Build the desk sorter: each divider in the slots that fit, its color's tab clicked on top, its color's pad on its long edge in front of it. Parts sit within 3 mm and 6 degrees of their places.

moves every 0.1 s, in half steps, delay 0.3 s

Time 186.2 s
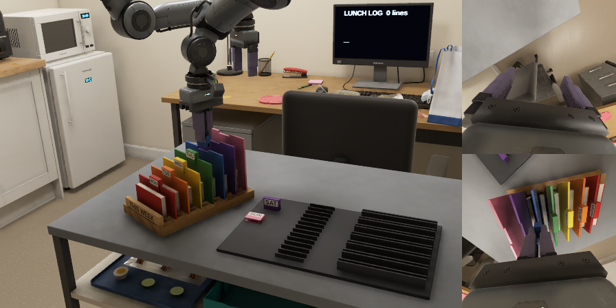C521 R479603540500600500423500436011e516507482 L508584641500600500459500591094e435534588

R500510500
R500510500
R500510500
R498510500
R498510500
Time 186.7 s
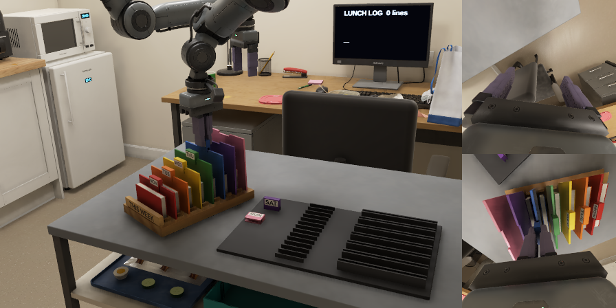C521 R478606540500600500423500436011e515509482 L508584641500600500459500591094e435534588

R500510498
R500510498
R500512496
R498516494
R498520494
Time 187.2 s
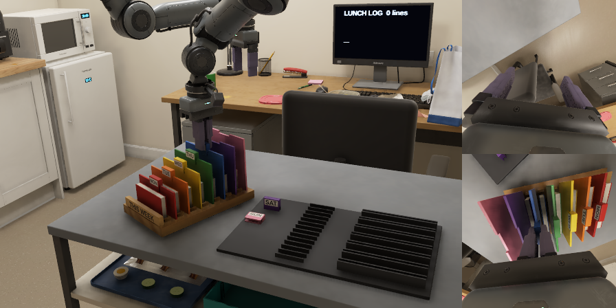C521 R478608540499600501423500436011e514510482 L508584641500600500459500591094e435534588

R498522494
R498500500
hold
R500500500
hold
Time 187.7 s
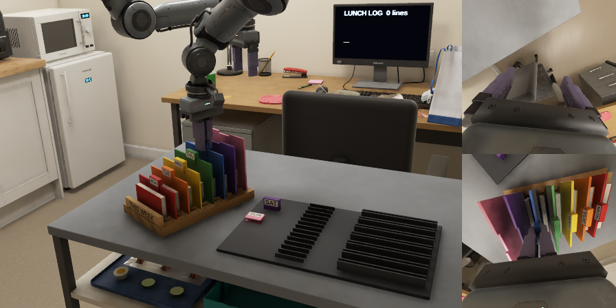C521 R478608540500600500423500436011e514510482 L508584641500600500459500591094e435534588

hold
hold
R500500500500500500513
hold
hold
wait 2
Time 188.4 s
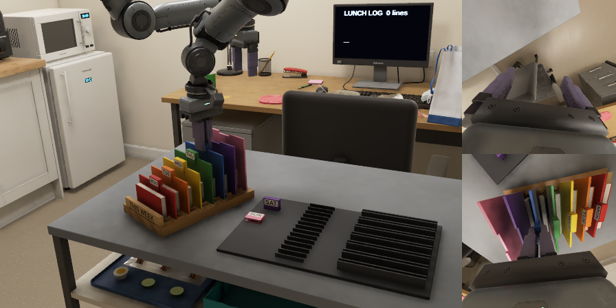C521 R478608540500600500423500436011e514510482 L508584641500600500459500591094e435534588

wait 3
R502490500
R502476500
R506464496500498500500
R516462491500494500500
R537472479500488500500
